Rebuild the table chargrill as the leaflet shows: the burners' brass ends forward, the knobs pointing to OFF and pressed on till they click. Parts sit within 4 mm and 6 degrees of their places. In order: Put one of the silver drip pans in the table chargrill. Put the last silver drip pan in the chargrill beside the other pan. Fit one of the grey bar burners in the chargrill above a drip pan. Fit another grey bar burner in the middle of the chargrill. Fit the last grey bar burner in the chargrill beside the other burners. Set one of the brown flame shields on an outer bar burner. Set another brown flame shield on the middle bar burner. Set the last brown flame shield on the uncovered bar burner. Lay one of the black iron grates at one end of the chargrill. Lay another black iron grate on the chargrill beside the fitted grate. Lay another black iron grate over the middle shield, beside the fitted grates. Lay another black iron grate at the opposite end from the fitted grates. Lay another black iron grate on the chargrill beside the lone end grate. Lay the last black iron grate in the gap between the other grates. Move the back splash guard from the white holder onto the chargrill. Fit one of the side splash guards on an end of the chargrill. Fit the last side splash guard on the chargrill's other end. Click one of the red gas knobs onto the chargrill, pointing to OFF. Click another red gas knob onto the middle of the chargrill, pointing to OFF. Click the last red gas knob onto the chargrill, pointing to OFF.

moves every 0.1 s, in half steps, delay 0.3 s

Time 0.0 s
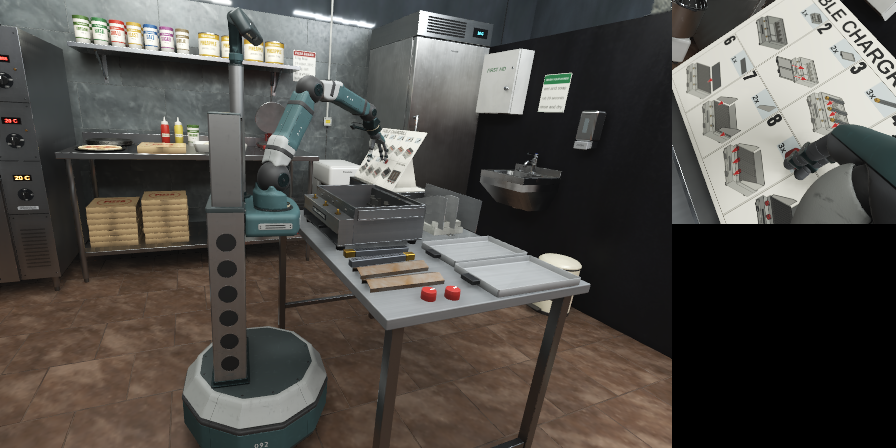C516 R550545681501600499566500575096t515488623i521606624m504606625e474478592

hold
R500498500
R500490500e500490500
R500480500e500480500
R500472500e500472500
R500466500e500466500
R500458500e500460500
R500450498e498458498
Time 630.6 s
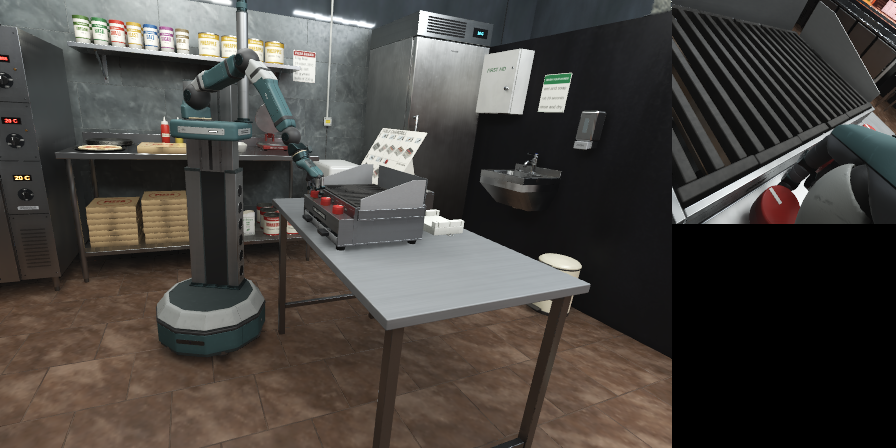C516 R483573599506599515572506431016t513525624i517568625m507545563e408452639

Rt504519495i501480494
Rt499500500i500499500
Rt499498500i500502500
Rt499496500i501503500
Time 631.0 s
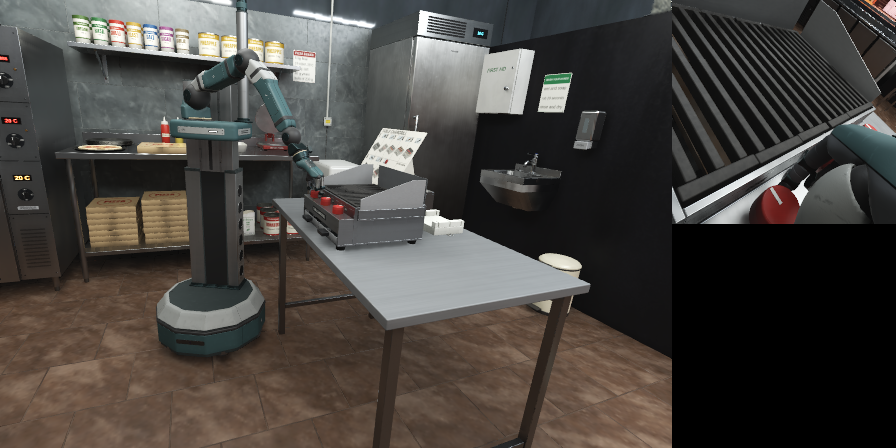C516 R483573599505599515572507431016t514525624i517568625m507545563e408453639

Rt501494500i501504500m500499503
Rt501496500i499504500m500500506
Rt502498500m500499507
Rt501501500i498500499m500500506
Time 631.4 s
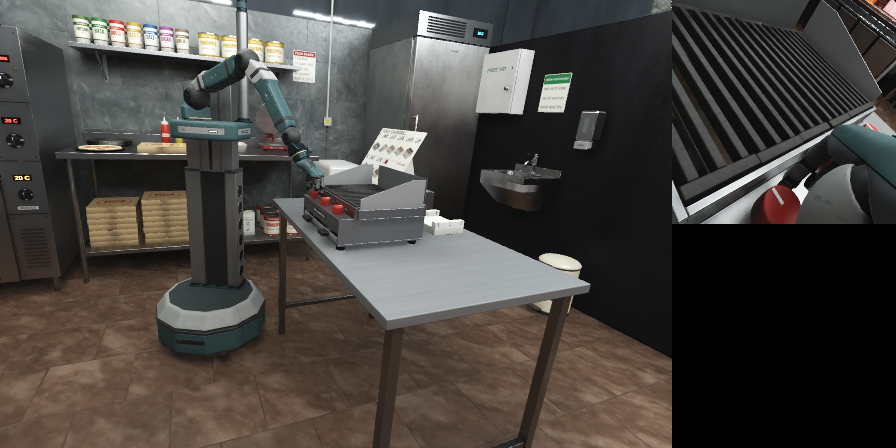C516 R483573600505599515572507431022t513522624i517572626m507545563e408453639

Ri499499500m500500505
hold
Ri500499500
hold
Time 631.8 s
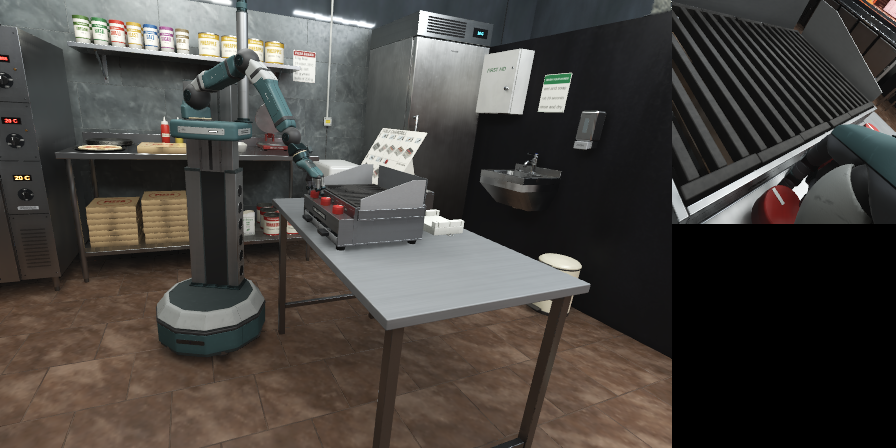C516 R483573600505599515572507431025t515519624i515575625m507544571e408453639

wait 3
R500498498
hold
R500500498
hold
hold
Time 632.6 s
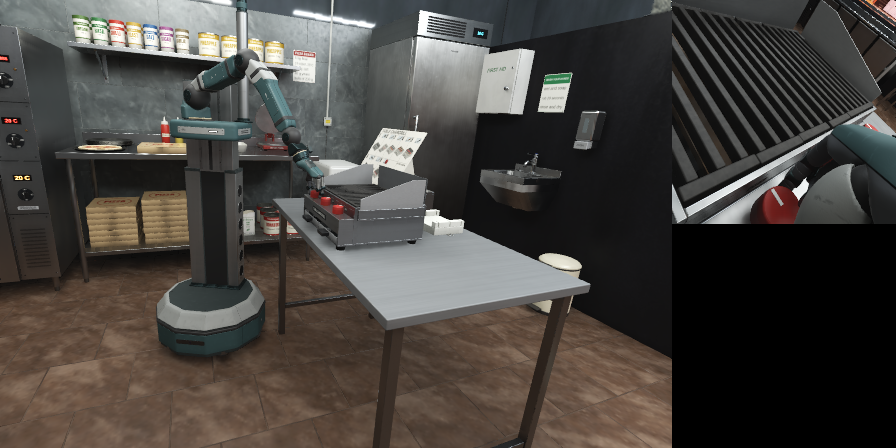C516 R483573599505599515572507431024t515520624i515574625m507544574e408453639

R498492500
R498488500t500504500i500496500
R500490500
Rt500504500i500496500
Rt501505499i501494499
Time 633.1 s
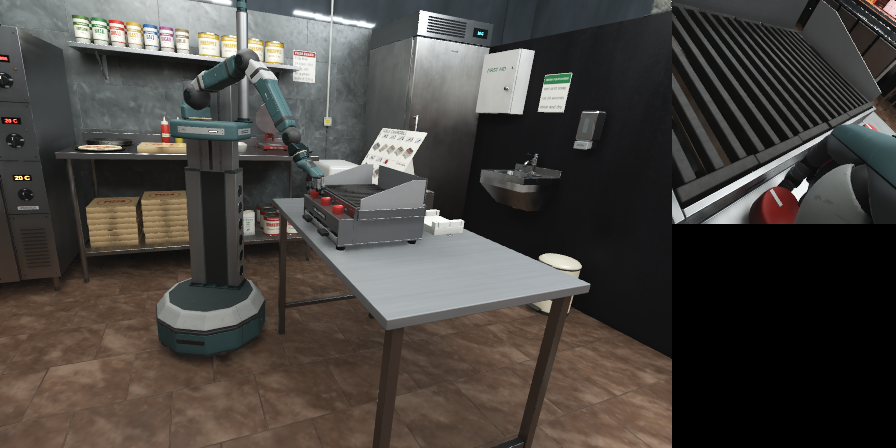C516 R483573599505599515572507431024t515520624i515574625m507544574e408452639

Rt502519495i503480494m500500498
Rt504533489i505468488m500500497
Rt504536486i505466485m500500497
Rt504537485i505466485m500500497
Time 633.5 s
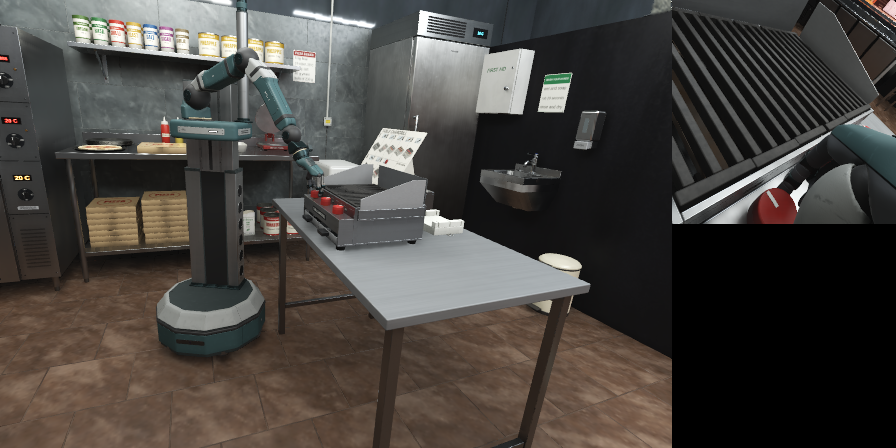C516 R483572599505599515572507431020t515522624i515571625m507544574e408452639

Ri505466485m500500497
Rm500500497
Rm500500497
hold
